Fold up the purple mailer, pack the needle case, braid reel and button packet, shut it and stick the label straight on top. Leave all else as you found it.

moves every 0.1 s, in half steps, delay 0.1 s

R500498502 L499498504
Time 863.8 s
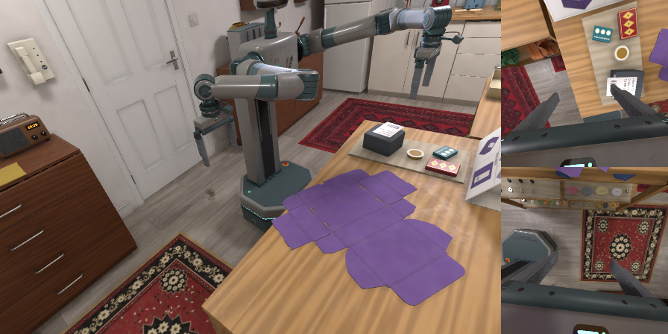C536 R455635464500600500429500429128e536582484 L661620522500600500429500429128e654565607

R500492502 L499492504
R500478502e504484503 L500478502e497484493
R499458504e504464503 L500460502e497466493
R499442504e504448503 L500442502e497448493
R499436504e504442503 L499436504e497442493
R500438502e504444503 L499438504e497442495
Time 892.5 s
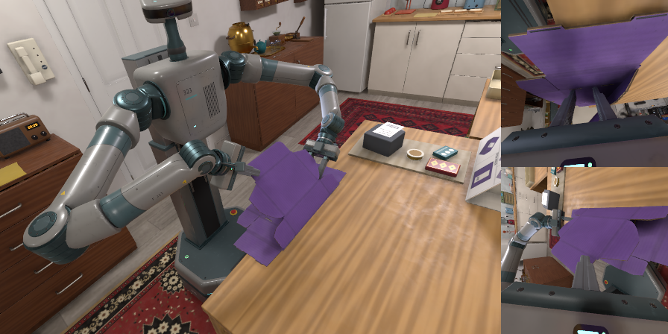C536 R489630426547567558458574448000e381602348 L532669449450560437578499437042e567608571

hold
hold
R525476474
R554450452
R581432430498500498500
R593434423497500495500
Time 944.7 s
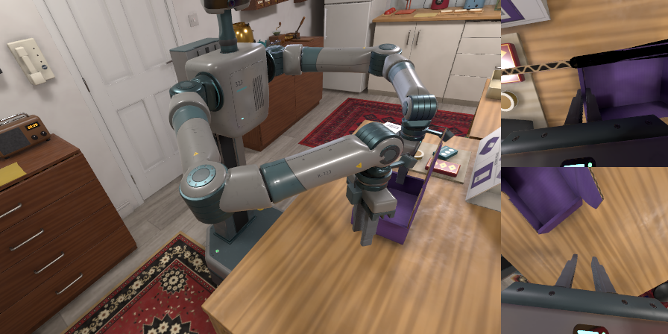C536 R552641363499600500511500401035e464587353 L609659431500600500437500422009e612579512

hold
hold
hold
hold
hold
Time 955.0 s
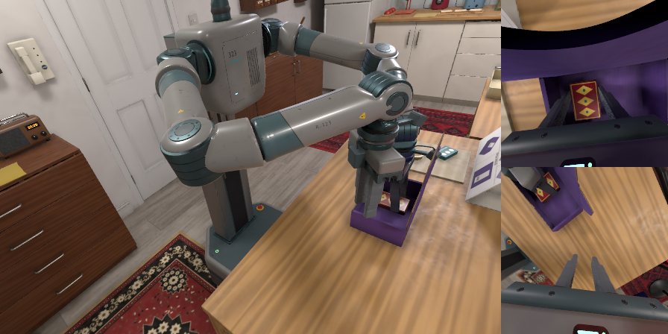C536 R551617363500600500511500401035e465562353 L602668414511599491437500422069e603575498

L498520502
hold
hold
hold
hold
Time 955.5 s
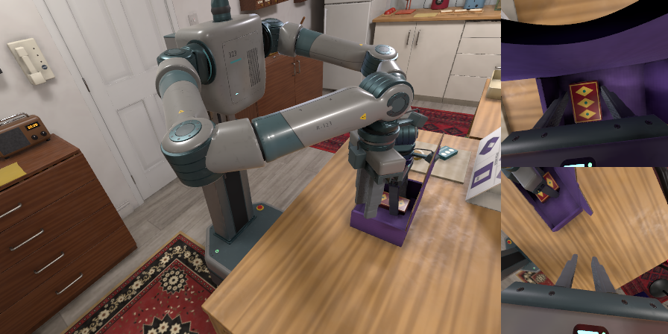C536 R551617363500600500511500401035e465562353 L602670414511599491437500422081e603577498

hold
hold
hold
L496456499
L496410499
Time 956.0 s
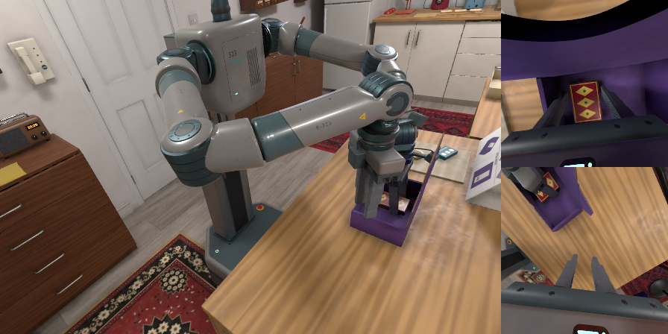C536 R551617363500600500511500401035e465562353 L602670414511599491437500422081e603577498

L498374500
L499372506502500500503e527426526
L506392522e529434536
L518414540502500500503
L535446570
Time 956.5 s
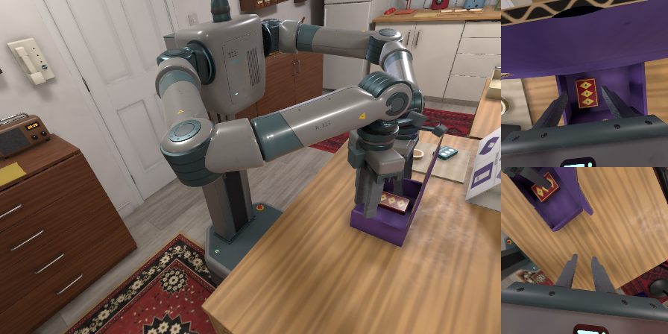C536 R551617363500600500511500401035e465562353 L602648416511599491437500422087e606565501

L548468595500500500504
L559484616
L565488625500500500505e545488642
L566492627e538488646
L571492626e530486645
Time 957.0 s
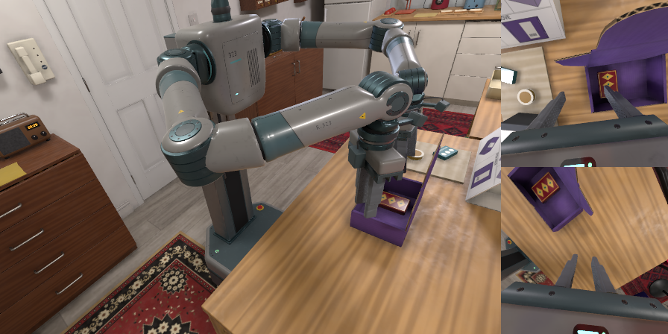C536 R551617363500600500511500401035e465562353 L613642436512599490437500422096e614560520

L575496623
L584498619
L589500616
L594500610
L590506603e499500608
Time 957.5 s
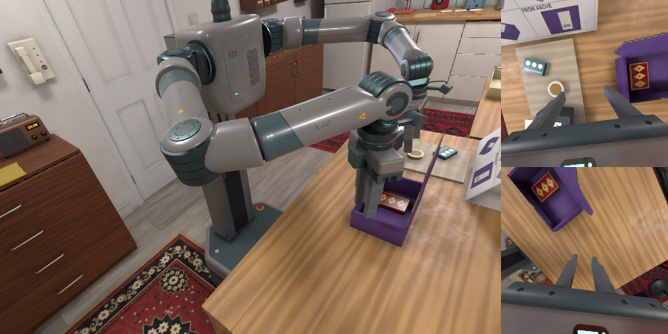C536 R551617363500600500511500401035e465562353 L629641460511599490437500422096e618557545

L581514594
L566536576
L550556557
L529584536
L513598517
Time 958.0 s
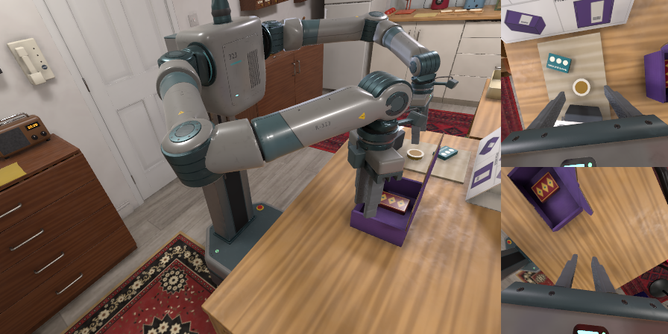C536 R551617363500600500511500401035e465563353 L643645476511599491437500422096e618559561

L503578507
L498546502
hold
hold
hold
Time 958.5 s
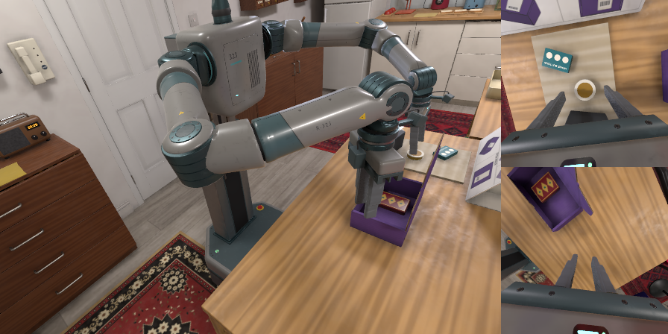C536 R551617363500600500511500401035e465563353 L645659478511599491437500422096e617565561

hold
L496520497
L496540497e498518491
L495556497
L496556497500500500460
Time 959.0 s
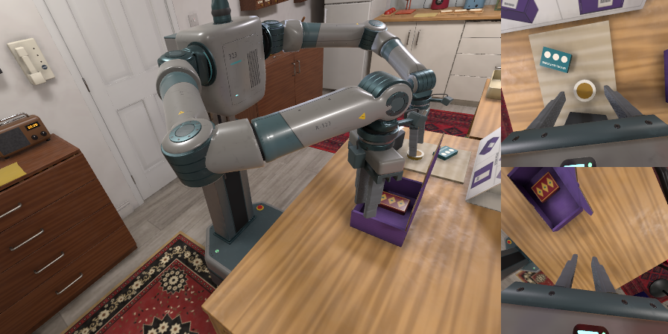C536 R551617363500600500511500401035e465563353 L645662478511599491437500422096e617566560

L496542499500500500460
L496526499500500500460
L496510499500500500460
L496508499500500500490
L496508501500500500490
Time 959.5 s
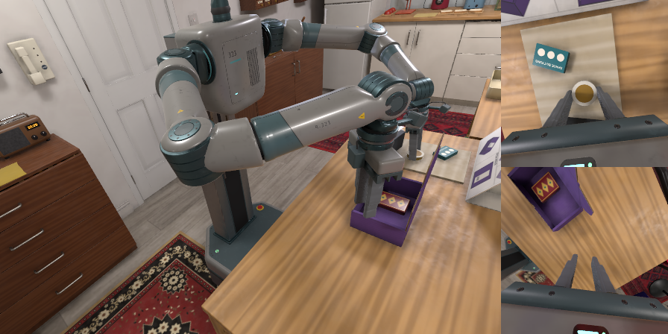C536 R551617363500600500511500401035e465562353 L645668477511599491437500422058e617569558

L496504501500500500490
L496488501
L496468501
L496450499
L496440499
L494454499
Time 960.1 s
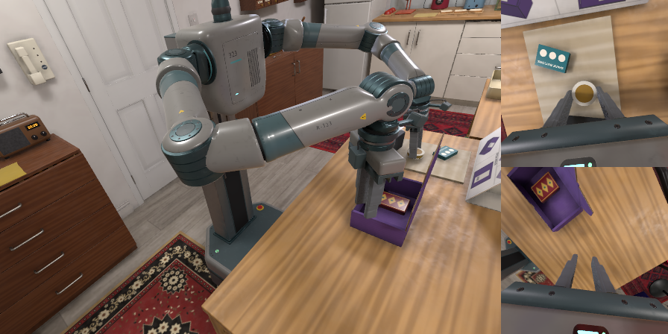C536 R551617363500600500511500401035e465562353 L645666478511599491437500422058e617568560

hold
hold
hold
hold
hold
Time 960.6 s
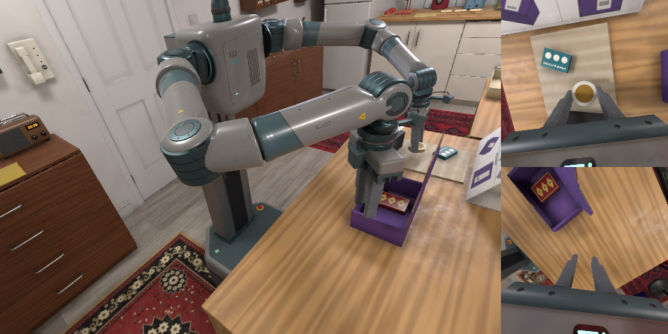C536 R551617363500600500511500401035e465562353 L645659477511599491437500422058e617565560

L496458499
L494420499e503462517
L486398487
L471406474
L451434451
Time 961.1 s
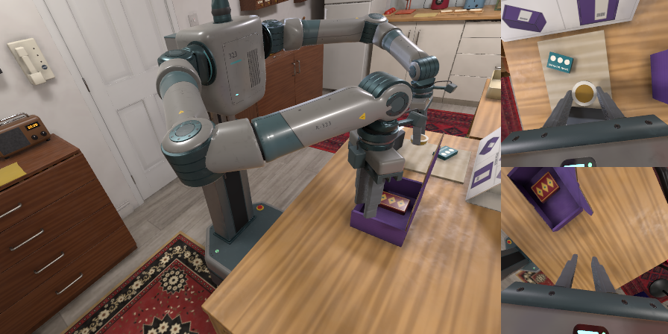C536 R551617363500600500511500401035e465563353 L645650477512599491437500422058e618560562

L432462431
L417484414
L407494402e501504423
L400498397e499506414
L399500392e494508405
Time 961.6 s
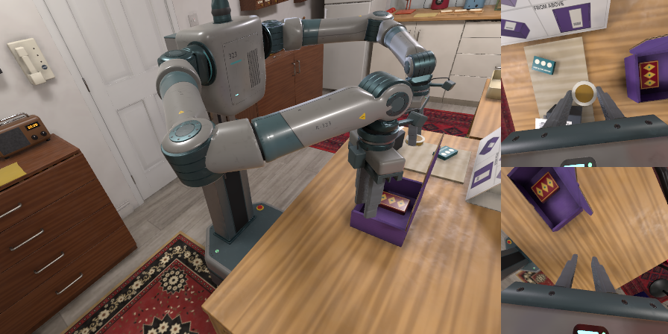C536 R551617363500600500511500401035e465563353 L631641462511599491437500422058e619557551

L401504391e490512404
L404504389500498502500e485514399
L406506388e480516396
L408508386e474514393
L411508384
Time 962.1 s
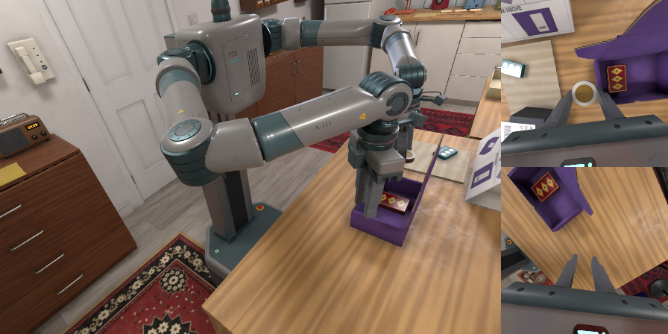C536 R551617363500600500511500401035e465562353 L614641442511599492438500422058e616558528

L411508384
L411508384
L411508384
L413506385e447514398
L416508389e444512403
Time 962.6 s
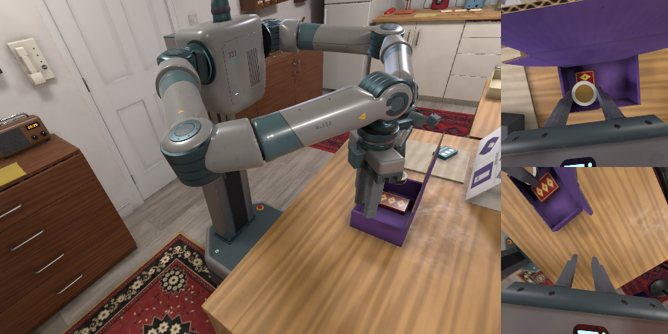C536 R551617363500600500511500401035e465562353 L597643419510599492438500422058e608561503

L425518404
L440532423
L459558451
L477580473
L490600488
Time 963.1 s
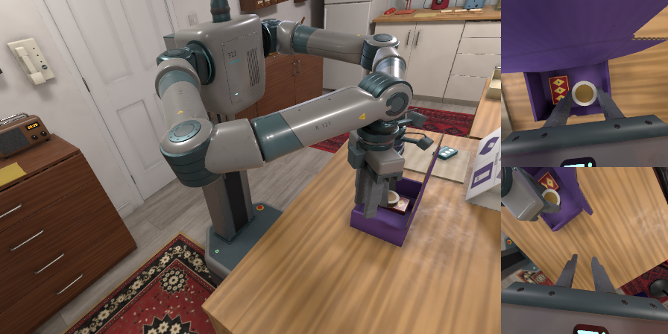C536 R551617363500600500511500401035e465562353 L584649400510599492438500422058e596565485

L495608495e489562504
L498598500
L496578499
L496550499
L496528499500500498513
